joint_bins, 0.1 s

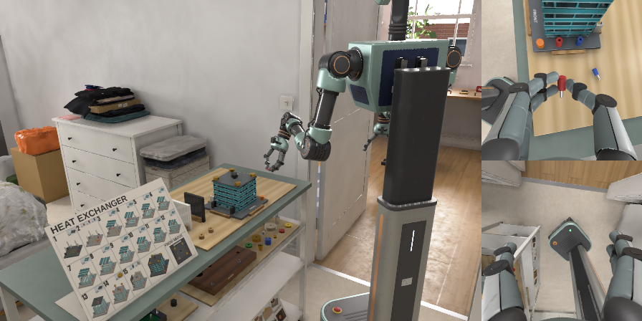R joints -4 -7 114 -7 -109 127, 384 -210 127, -1 0 -100, -64 -77 0, 126, tips 0 -80 143, 12 78 144, -12 79 144. L joints -8 13 110 -19 -114 -153, 327 409 131, -20 50 -84, 85 52 10, 9, tips 0 14 145, 12 -12 147, -12 -13 147. Torso joints 917. Base. Camera -1257 933 759, 92 -22 -33, -25 -97 -3

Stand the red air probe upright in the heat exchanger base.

128 128 128 128 128 128 255 128 128 128 128 128 128 128 128 128 130 122 118 108 128 124 0 128 128 128 128 128 128 128 128 128 128 128 128 128
